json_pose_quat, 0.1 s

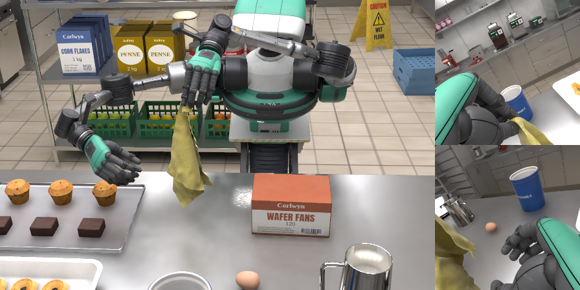R 575 -342 185, -14 85 -51, 98 19 5, 36, tips 15 21 124, 21 72 125, 4 72 125, -13 73 122, -28 75 109. L 571 -198 364, 41 -26 -87, -90 0 -43, 0, tips 15 -39 125, 22 -50 126, 4 -50 126, -13 -47 122, -27 -49 109. Camera 1702 -12 872, -87 -9 -48, -8 100 -4
{"right": {"position": [0.575, -0.342, 0.185], "rotation": [0.368, -0.545, -0.677, -0.331], "gripper": 0.036, "thumb": [0.015, 0.021, 0.124], "index": [0.021, 0.072, 0.125], "middle": [0.004, 0.072, 0.125], "ring": [-0.013, 0.073, 0.122], "little": [-0.028, 0.075, 0.109]}, "left": {"position": [0.571, -0.198, 0.364], "rotation": [0.062, -0.663, 0.705, -0.243], "gripper": 0.000, "thumb": [0.015, -0.039, 0.125], "index": [0.022, -0.050, 0.126], "middle": [0.004, -0.050, 0.126], "ring": [-0.013, -0.047, 0.122], "little": [-0.027, -0.049, 0.109]}}

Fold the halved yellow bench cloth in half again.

{"right": {"thumb": [0.015, 0.021, 0.125], "index": [0.021, 0.072, 0.126], "little": [-0.027, 0.075, 0.109]}, "left": {"thumb": [0.017, -0.055, 0.120], "index": [0.021, -0.042, 0.123], "middle": [0.004, -0.047, 0.124], "ring": [-0.013, -0.048, 0.122]}}
